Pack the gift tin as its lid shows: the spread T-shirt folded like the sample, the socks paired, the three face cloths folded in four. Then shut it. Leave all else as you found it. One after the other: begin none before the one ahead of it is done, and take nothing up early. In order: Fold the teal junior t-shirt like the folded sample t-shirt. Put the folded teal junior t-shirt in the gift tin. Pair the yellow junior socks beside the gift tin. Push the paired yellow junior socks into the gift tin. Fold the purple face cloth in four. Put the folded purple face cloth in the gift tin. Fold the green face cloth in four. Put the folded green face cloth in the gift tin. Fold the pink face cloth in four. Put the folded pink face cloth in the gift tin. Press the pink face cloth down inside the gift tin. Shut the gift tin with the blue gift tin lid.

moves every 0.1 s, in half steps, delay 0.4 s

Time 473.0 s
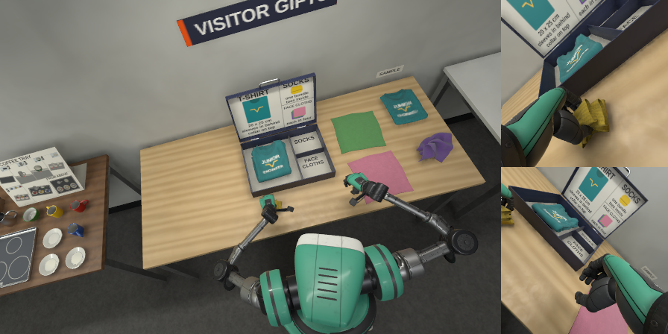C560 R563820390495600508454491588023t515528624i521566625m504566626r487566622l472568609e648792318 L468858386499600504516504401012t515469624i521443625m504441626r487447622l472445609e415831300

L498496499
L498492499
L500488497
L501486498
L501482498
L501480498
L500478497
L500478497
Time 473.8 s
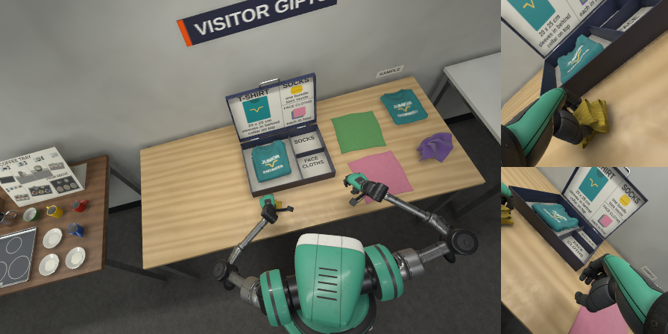C560 R563820390495600508454491588023t515528624i521566625m504566626r487566622l472568609e648792318 L468856385499600504516504401012t515469624i521442625m504441626r487447622l472445609e415831300

L500482497
L500486500
L500490500
L500492500
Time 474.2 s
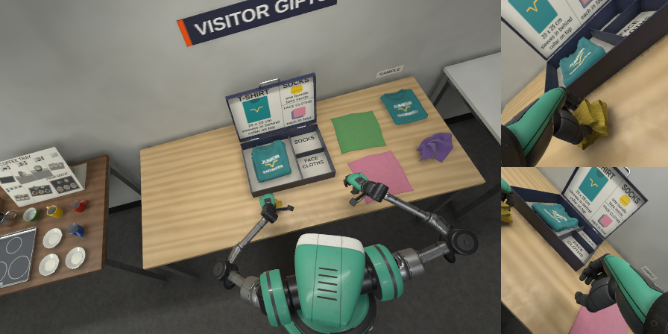C560 R563820390495600508454491588023t515528624i521566625m504566626r487566622l472568609e648792318 L468852385500600504516504401012t515469624i521443625m504441626r487447622l472445609e415830301

hold
hold
hold
L500498500
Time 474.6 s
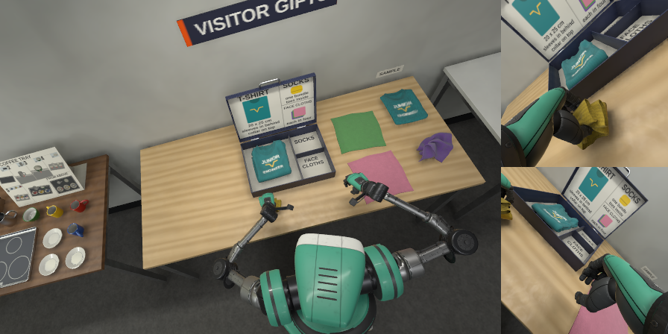C560 R563820390495600508454491588023t515528624i521566625m504566626r487566622l472568609e648792318 L468849385500600504516504401012t515469624i521443625m504441626r487447622l472445609e415829302

L501492498
L500484497
L500476497
L500470497
L501464498
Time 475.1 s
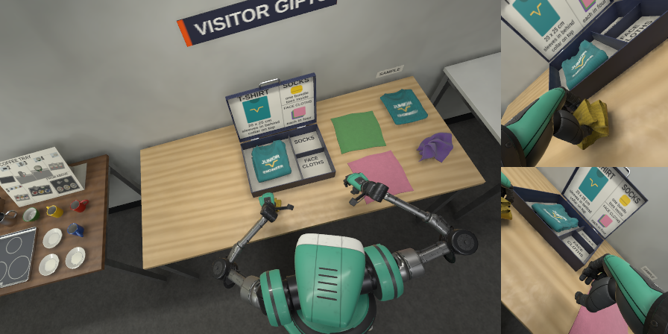C560 R563820390495600508454491588023t515528624i521566625m504566626r487566622l472568609e648792318 L468849385499600504516504401012t515469624i521443625m504441626r487447622l472445609e415829302

L501462498
L501460498
L500460500
L497462500
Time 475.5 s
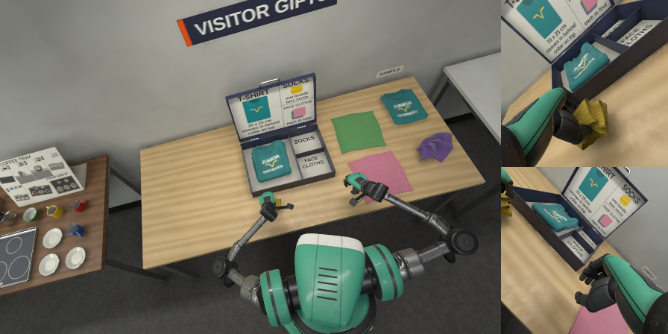C560 R563820390495600508454491588023t515528624i521566625m504566626r487566622l472568609e648792318 L468843385500600504517504401012t515469624i521443625m504441626r487447622l472445609e415827304

L495462503
L491462508e500478516
L490464512
L488470511
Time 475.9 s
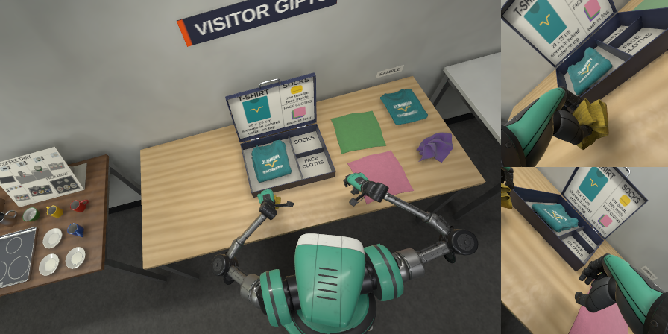C560 R563820390495600508454491588023t515528624i521566625m504566626r487566622l472568609e648792318 L469835385500600504516504401012t515469624i521443625m504441626r487447622l472445609e416825307

L488474511
L489480509
L495486506
L497492503
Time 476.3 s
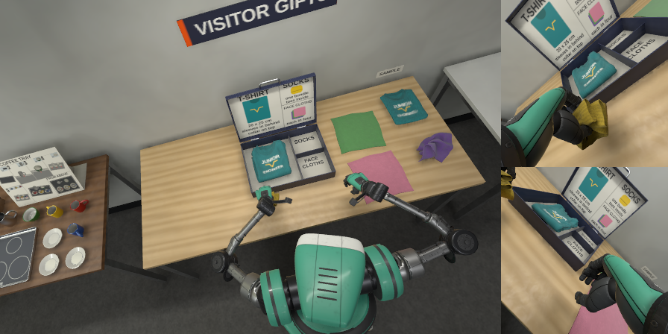C560 R563820390495600508454491588023t515528624i521566625m504566626r487566622l472568609e648792318 L467828386500600504517504401012t515469624i521443625m504441626r487447622l472445609e416821310

hold
hold
B500499500
B502495500
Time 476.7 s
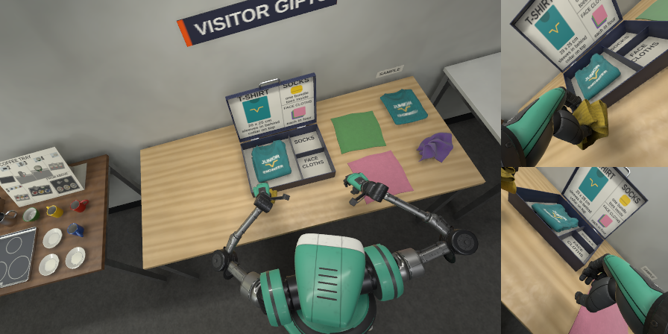C560 R563820390495600508454491588023t515528624i521566625m504566626r487566622l472568609e648792318 L465824388500600504516504401012t515469624i521443625m504441626r487447622l472445609e416820312

B505486500
B509476500
B513467500
B517458500
B520450500
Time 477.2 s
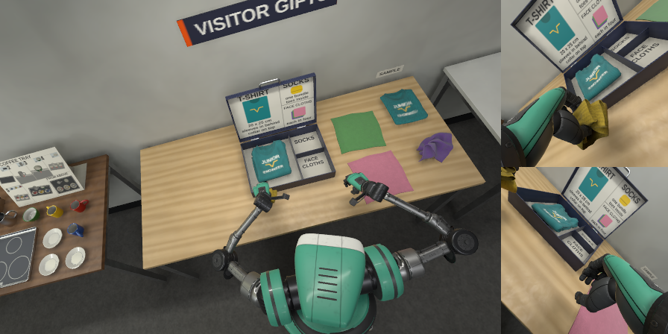C560 R564820390495600508453491588023t515528624i521566625m504566626r487566622l472568609e650792320 L466824389500600504517504401012t515469624i521443625m504441626r487447622l472445609e418820313

B522445500
B523440500
B525437500
B526435500
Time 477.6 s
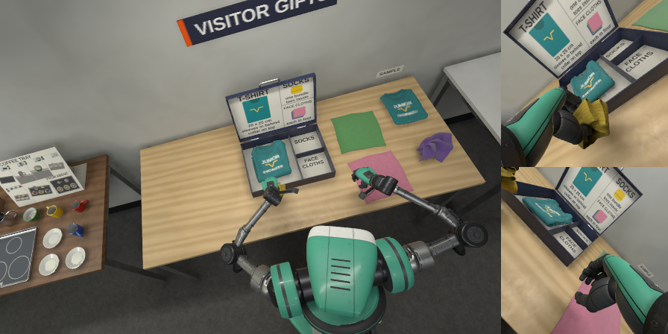C560 R578820399495600508454491588023t515528624i521566625m504566626r487566622l472568609e665792330 L480824398500600504517504401012t515469624i521443625m504441626r487447622l472445609e434820323

B526436500
B525437501
B523441500
B521447500
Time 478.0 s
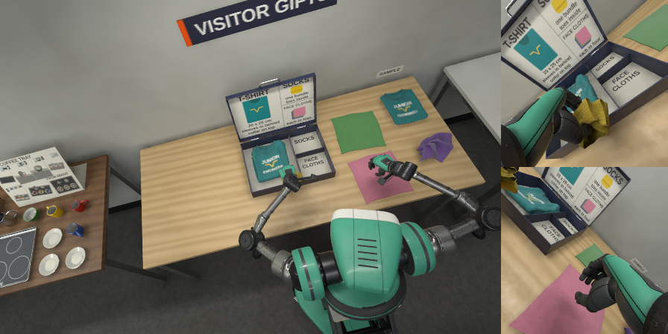C560 R601820415495600508454491588023t515528624i521566625m504566626r487566622l472568609e688792346 L503824413500600504517504401012t515469624i521443625m504441626r487447622l472445609e457820339

B518454500
B516461500
B512469500
B508479500
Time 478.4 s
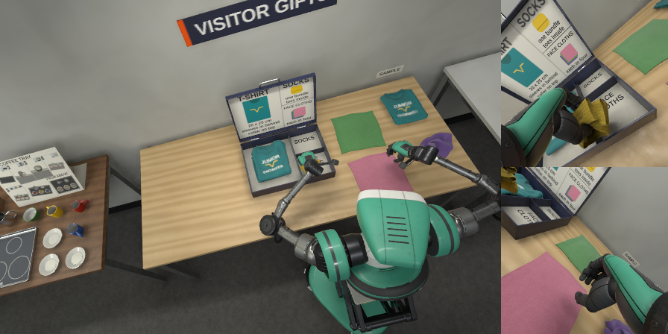C560 R624820431495600508454491588023t515528624i521566625m504566626r487566622l472568609e711792361 L526824429500600504517504401012t515469624i521443625m504441626r487447622l472445609e479820354

B504490500
hold
hold
hold
